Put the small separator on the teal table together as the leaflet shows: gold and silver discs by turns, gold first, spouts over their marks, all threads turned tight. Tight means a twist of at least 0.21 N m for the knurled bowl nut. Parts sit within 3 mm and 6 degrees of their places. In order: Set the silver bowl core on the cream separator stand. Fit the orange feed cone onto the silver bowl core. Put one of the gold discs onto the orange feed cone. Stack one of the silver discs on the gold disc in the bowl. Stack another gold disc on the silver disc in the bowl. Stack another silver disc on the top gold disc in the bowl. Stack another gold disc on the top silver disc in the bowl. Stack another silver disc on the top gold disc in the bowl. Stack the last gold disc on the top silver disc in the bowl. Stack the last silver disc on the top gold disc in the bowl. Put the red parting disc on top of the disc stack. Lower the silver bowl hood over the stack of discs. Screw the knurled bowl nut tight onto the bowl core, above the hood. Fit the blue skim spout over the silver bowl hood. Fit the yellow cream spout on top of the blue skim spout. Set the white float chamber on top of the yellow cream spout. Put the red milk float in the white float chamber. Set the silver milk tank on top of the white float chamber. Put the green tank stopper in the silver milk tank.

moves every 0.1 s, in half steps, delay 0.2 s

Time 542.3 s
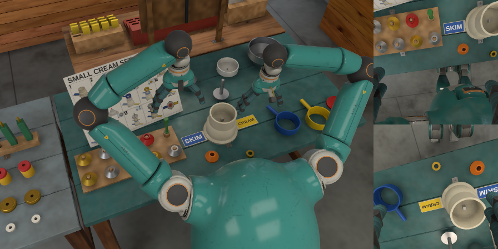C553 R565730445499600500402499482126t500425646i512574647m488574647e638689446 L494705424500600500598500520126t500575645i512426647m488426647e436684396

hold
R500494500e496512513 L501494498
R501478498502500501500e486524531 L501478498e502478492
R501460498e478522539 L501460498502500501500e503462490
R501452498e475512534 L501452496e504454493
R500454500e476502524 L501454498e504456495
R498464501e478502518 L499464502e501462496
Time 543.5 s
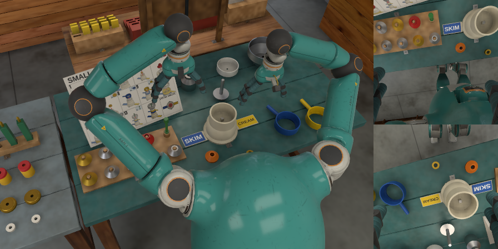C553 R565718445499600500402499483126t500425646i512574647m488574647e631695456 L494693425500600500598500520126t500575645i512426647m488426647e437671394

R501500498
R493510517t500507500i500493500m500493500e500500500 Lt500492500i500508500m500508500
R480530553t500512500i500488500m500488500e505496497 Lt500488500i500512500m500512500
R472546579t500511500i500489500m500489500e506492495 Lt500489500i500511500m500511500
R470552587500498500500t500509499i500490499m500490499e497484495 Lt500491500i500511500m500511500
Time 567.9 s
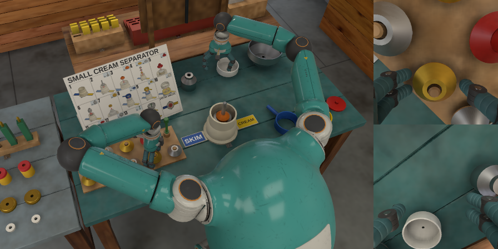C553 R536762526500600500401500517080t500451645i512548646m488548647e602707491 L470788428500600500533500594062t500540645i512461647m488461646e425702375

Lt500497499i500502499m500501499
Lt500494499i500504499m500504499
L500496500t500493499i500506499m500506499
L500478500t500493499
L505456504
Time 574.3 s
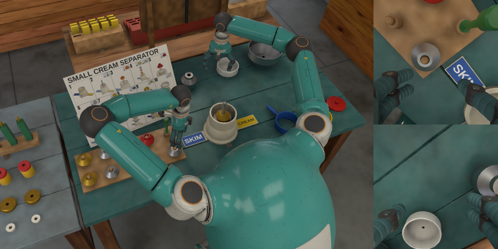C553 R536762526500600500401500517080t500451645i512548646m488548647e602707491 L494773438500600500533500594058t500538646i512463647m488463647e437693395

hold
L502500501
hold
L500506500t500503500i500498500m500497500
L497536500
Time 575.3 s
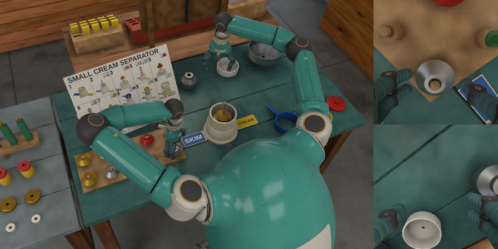C553 R536762526500600500401500517080t500451645i512548646m488548647e602707491 L490785436500600500533500594062t500540646i512461647m488461647e434700395

hold
hold
Lt500492500i500505500m500508500
Lt500490500m500510500
Lt500495500i500505500m500505500
Li500505500m500500499
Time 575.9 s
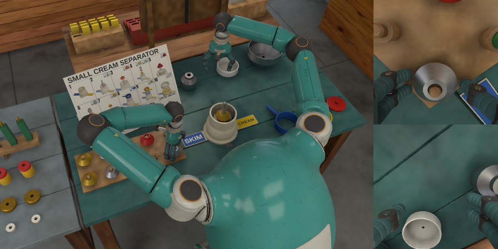C553 R536762526500600500401500517080t500451645i512548646m488548647e602707491 L490788436500600500533500594060t500539646i512462647m488462647e434702395

Lt500496499i500502500m500502500
Lt500492498i500503499m500505499
Lt500491498i500504499m500506499
Li500505499m500506499
L500488500
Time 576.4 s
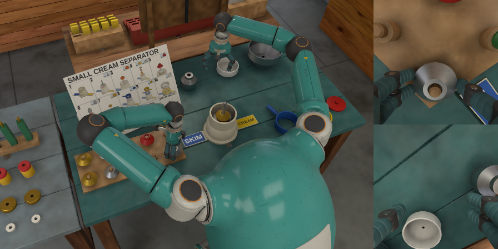C553 R536762526500600500401500517080t500451645i512548646m488548647e602707491 L490788436500600500533500594051t500534646i512465647m488466647e434702395

L500466500
L510444507e507462493
L525428516
L543420526
L551420532
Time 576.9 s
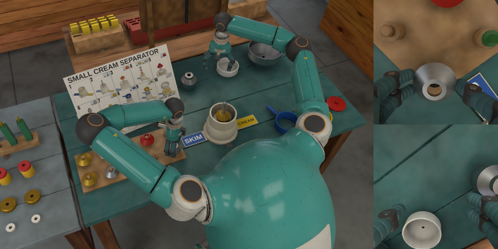C553 R536762526500600500401500517080t500451645i512548646m488548647e602707491 L490783436500600500533500594051t500534645i512465647m488466646e435697394

L554422534
L555422533
L557422534e550458529
L557424534
L559426535
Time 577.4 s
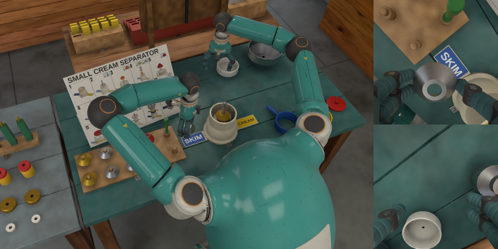C553 R536762526500600500401500517080t500451645i512548646m488548647e602707491 L504759445500600500533500594051t500534645i512465647m488466646e445687401

L560432536
L568448542
L579474548
L581504549
L578532546500500500500
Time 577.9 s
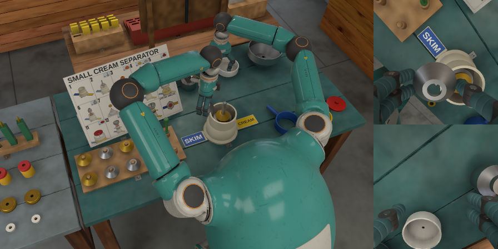C553 R536762526500600500401500517080t500451645i512548646m488548647e602707491 L521740455500600500533500594051t500534645i512465647m488466646e462679410

L559538535e559520535
L527520517e529506514
hold
hold
hold
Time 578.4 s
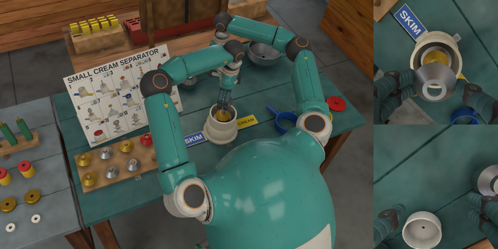C553 R536762526500600500401500517080t500451645i512548646m488548647e602707491 L538745465500600499533501594051t500534645i512465647m488466646e479682421

L500520500
L500538500
L500544500
L500540500
L500546500
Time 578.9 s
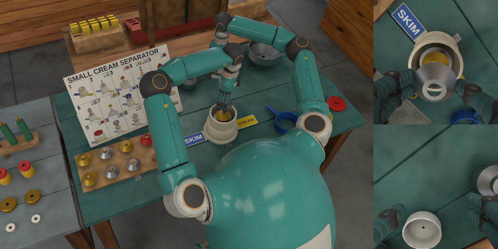C553 R536762526500600500401500517080t500451645i512548646m488548647e602707491 L537749465500600500533500594051t500534645i512465647m488466646e478684421

L500552500
L500546500
L500532500
L500518500
hold
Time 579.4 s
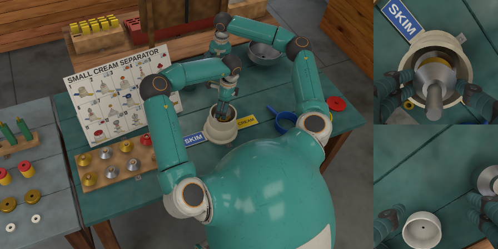C553 R536762526500600500401500517080t500451645i512548646m488548647e602707491 L537762465500600500533500594051t500534645i512465647m488466646e477690424

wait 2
Lt500497500i500503500m500503500
Lt500501500i500501500m500501500
Lt500501500i500498500m500498500
Lt500502500i500497500m500497500
Lt500502500i500497500
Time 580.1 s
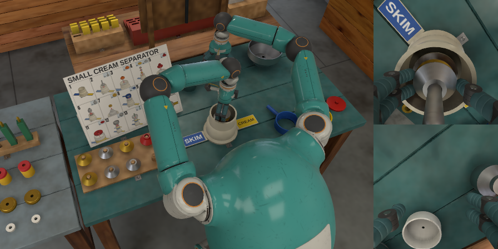C553 R536762526500600500401500517080t500451645i512548646m488548647e602707491 L537764465500600500533500594052t500535646i512465647m488466647e477691424

hold
L500484500
L500456500i500498500
L500430500t500501500i500501500
L497410500i500501500
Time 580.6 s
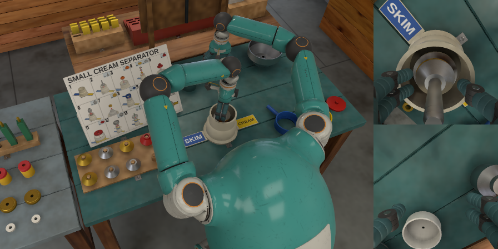C553 R536762526500600500401500517080t500451645i512548646m488548647e602707491 L537761465500600500533500594057t500537646i512462647m488463647e477690424

L481418496
L448448487e462468467
L418476480e434484462
L402494476e419496456
L396504474
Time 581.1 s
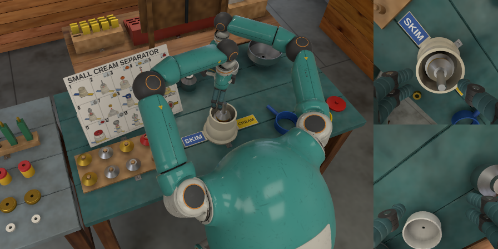C553 R536762526500600500401500517080t500451645i512548646m488548647e602707491 L530743463500600500533500594058t500538646i512463647m488463647e474681418

L394508472
L397510472
L396516474
L397522475
L400530474e442518440
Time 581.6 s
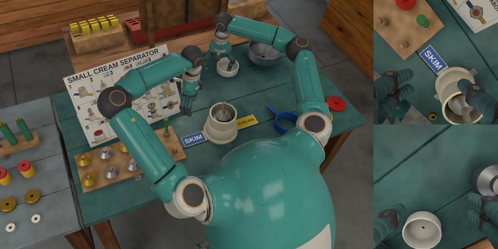C553 R536762526500600500401500517080t500451645i512548646m488548647e602707491 L501744456500600500533500594058t500538646i512463647m488463647e451682404

L403540474
L408548477
L409554479
L412554478
L412556475
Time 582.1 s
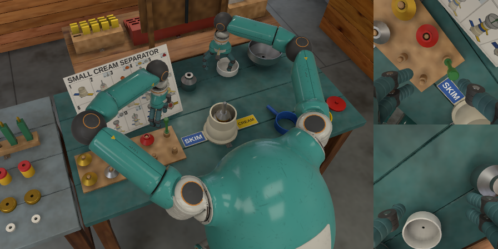C553 R536762526500600500401500517080t500451645i512548646m488548647e602707491 L474755449500600500533500594058t500538646i512463647m488463647e435689388

L410558477502500501500e470528449
L410558477e476520451
L410558477
L433542483500500500500
L469520492
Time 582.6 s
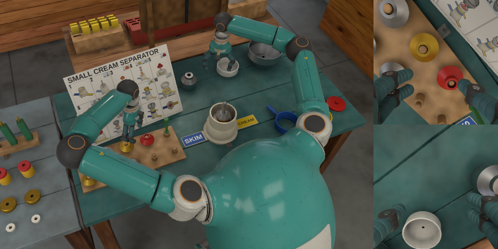C553 R536762526500600500401500517080t500451645i512548646m488548647e602707491 L450771442500600500533500594058t500538646i512463647m488463647e426697375

hold
L502500501
hold
L496520499t500503500i500498500m500497500
L492556497
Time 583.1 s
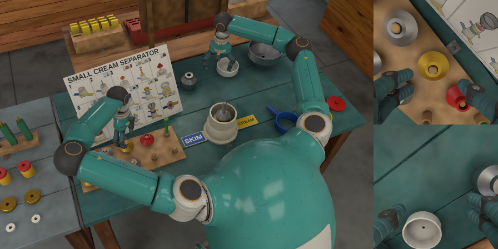C553 R536762526500600500401500517080t500451645i512548646m488548647e602707491 L443775441500600500533500594058t500538646i512463647m488463647e424700371

L492568497
L496552499
L499528502
L500510500
L500502500
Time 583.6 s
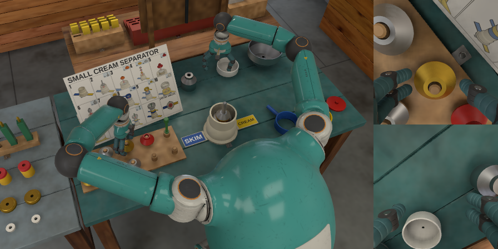C553 R536762526500600500401500517080t500451645i512548646m488548647e602707491 L442787440500600499533500594062t500540646i512461647m488461647e423705372

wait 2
Lt500492500i500505500m500508500
Lt500490500m500510500
Lt500495500i500505500m500505500
Lt500500499i500505500m500499500
Lt500497499i500502499m500502499
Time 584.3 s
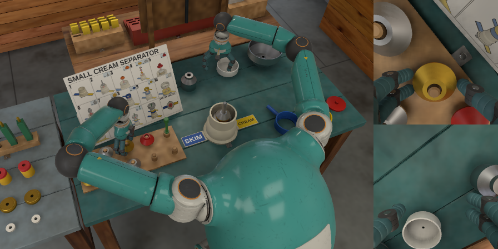C553 R536762526500600500401500517080t500451645i512548646m488548647e602707491 L442788440500600500533500594053t500535646i512464647m488466647e423706372

Lt500492498i500503499m500505499
Lt500491499i500504499m500506499
hold
L500488500
L500466500
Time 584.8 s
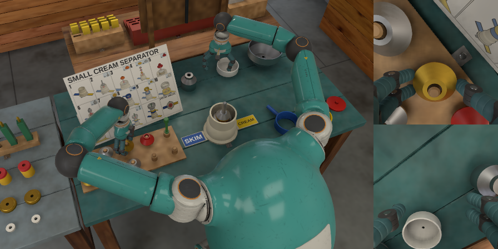C553 R536762526500600500401500517080t500451645i512548646m488548647e602707491 L442788440500600500533500594051t500534645i512465646m488466646e423706372

L515446503
L542434511e510470510
L567434517e517462525
L579436520
L582440520
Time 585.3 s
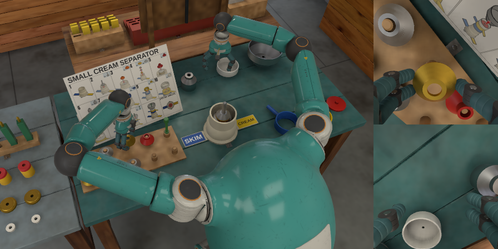C553 R536762526500600500401500517080t500451645i512548646m488548647e602707491 L446778441500600500533500594051t500533645i512465646m488466646e424701372

L584442521
L585442522
L585442522
L585442522
L582442523e545462547
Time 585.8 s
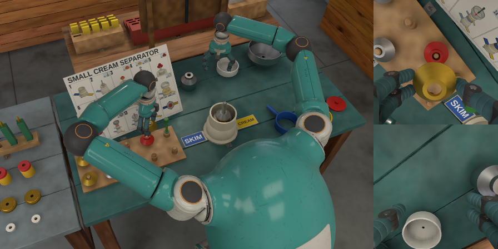C553 R536762526500600500401500517080t500451645i512548646m488548647e602707491 L468761447500600500533500594051t500533645i512465646m488466646e431693384

L581442522
L584440521
L586446521
L590452523
L594466524
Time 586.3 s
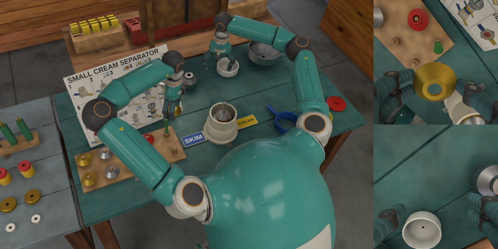C553 R536762526500600500401500517080t500451645i512548646m488548647e602707491 L491745453500600500533500594051t500533645i512465646m488466646e443684397

L597484526500500500500e572482550
L597504526e575490550
L597520526
L597532523
L594538524
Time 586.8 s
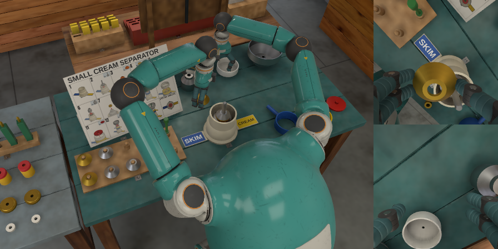C553 R536762526500600500401500517080t500451645i512548646m488548647e602707491 L517737460500600500533500594051t500533645i512465646m488466646e462678410

L571532517
L531516508
hold
hold
hold
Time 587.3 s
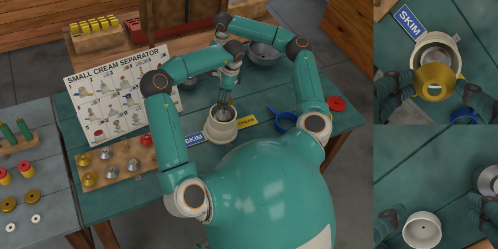C553 R536762526500600500401500517080t500451645i512548646m488548647e602707491 L538745465499600500533500594051t500533645i512465646m488466646e478682421

L500518500
L500536500
L500540500
L500538500
L501546498
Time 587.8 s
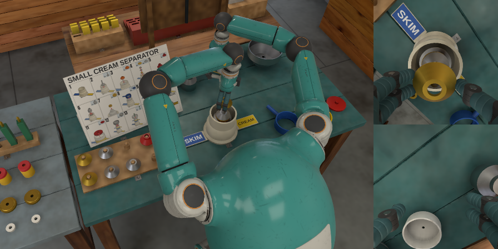C553 R536762526500600500401500517080t500451645i512548646m488548647e602707491 L537749465500600500533500594051t500533645i512465646m488466646e478684421

L500556500
L500548500
L500532500
L500516500e502502501
L500506500e503496500
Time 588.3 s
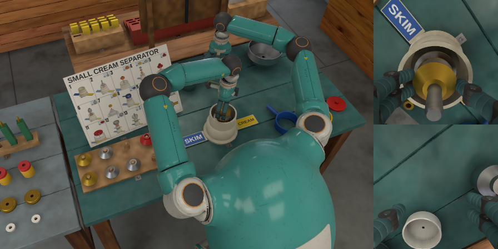C553 R536762526500600500401500517080t500451645i512548646m488548647e602707491 L537762465500600500533500594051t500533645i512465646m488466646e477690424

hold
hold
Lt500495499i500504499m500504499
Lt500498500i500501500m500501500
Lt500501500i500499500m500499500
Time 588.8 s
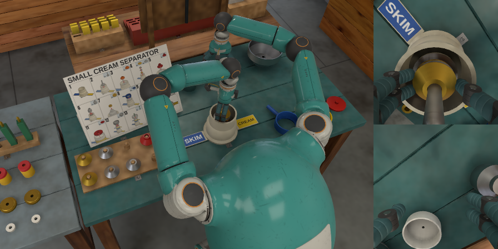C553 R536762526500600500401500517080t500451645i512548646m488548647e602707491 L537764465500600500533500594051t500533645i512465646m488466646e477690424

Lt500502500i500498500m500498500
Lt500503500i500497500m500497500
Lt500502500m500498500
L500494500m500499500
L500472500
L500444500t500501500i500499500
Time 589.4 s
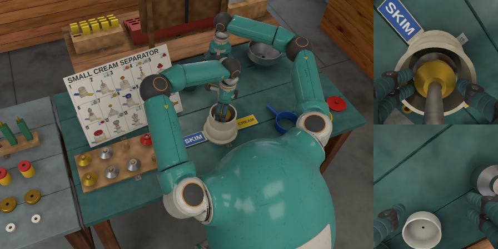C553 R536762526500600500401500517080t500451645i512548646m488548647e602707491 L537764465500600500533500594056t500537646i512463646m488464646e477690424

L500420500i500501500
L494412498t500501500
L469432485
L441462469
L417490457
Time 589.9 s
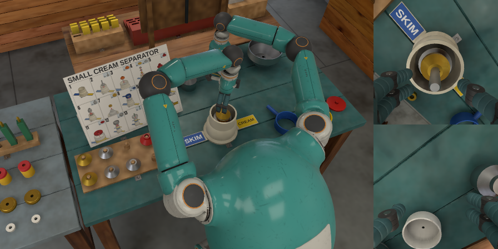C553 R536762526500600500401500517080t500451645i512548646m488548647e602707491 L537748465500600500533500594058t500537646i512462646m488463646e477683421

L408506453e414494448
L406518452e417502444
L409524451e421508442
L411530453
L410536454
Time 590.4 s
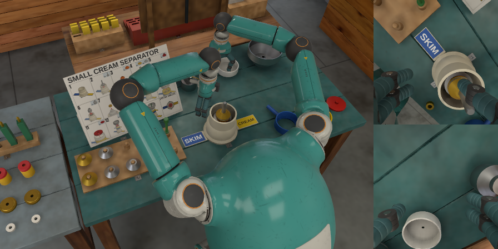C553 R536762526500600500401500517080t500451645i512548646m488548647e602707491 L516745454500600501533499594058t500538646i512462646m488463646e457680408

L411542453
L414542455
L414542455e446524428
L412544454e450522422
L412544454
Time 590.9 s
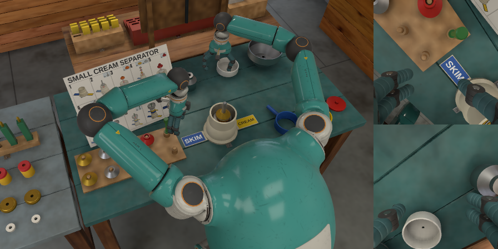C553 R536762526500600500401500517080t500451645i512548646m488548647e602707491 L491755441500600500533500594058t500538646i512462646m488463646e437687390

L414542455
L414544455
L415544458
L413544457
L419540458e488514427
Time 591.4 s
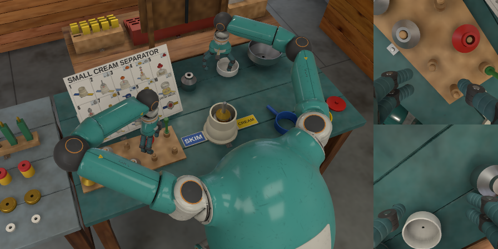C553 R536762526500600500401500517080t500451645i512548646m488548647e602707491 L467767428500600500533500594058t500538646i512462646m488463646e425694368

L450524474
L483508490
hold
hold
hold
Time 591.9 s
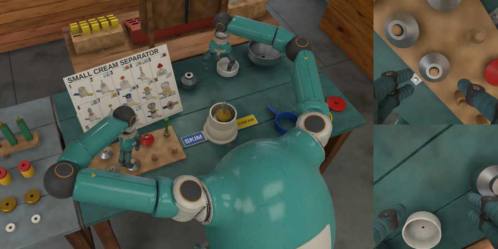C553 R536762526500600500401500517080t500451645i512548646m488548647e602707491 L451775420500600500533500594058t500538646i512462646m488463646e423698354

hold
L497510500500486500500t500503500i500498500m500497500
L496524499500474500500
L496542499500476500500
L498552499500484500500
